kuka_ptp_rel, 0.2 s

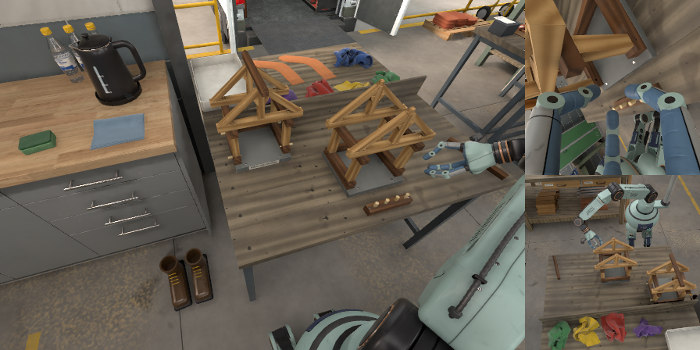R joints 67 58 64 48 84 77, 352 -466 937, 49 53 -69, -78 -10 -62, 36, tips 0 -26 147, 23 13 147, -23 13 147. Torso joints 283. Base. Head -17 53. Camera 43 188 1526, 58 -18 -80, -30 -96 0

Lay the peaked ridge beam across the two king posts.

PTP_REL {A1 -0.98, A2 2.17, A3 -6.06, A4 -6.09, A5 -0.48, A6 -9.18}
